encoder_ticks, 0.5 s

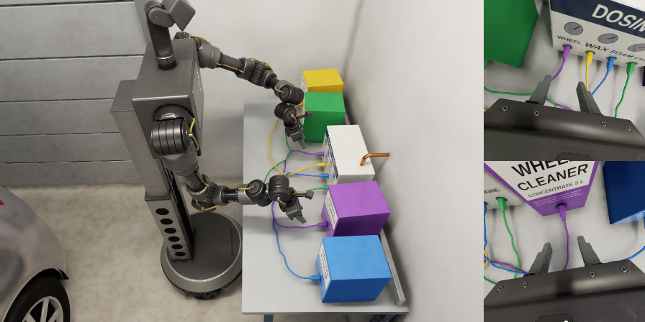R joints 4 -8 14 118 -6 -93 -12, 495 -288 142, 46 2 -89, 4 -100 0, 50. L joints 56 18 -69 91 -80 -56 143, 572 106 142, 46 -2 -89, -5 -100 0, 50. Torso joints 937. Base. Camera 276 -959 1234, 0 66 -75, 100 -5 -4
2092,1958,2206,3391,1980,985,1910,50,2684,2248,1257,3078,1135,1409,3675,50,937,0,0,2048

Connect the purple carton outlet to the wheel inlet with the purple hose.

done
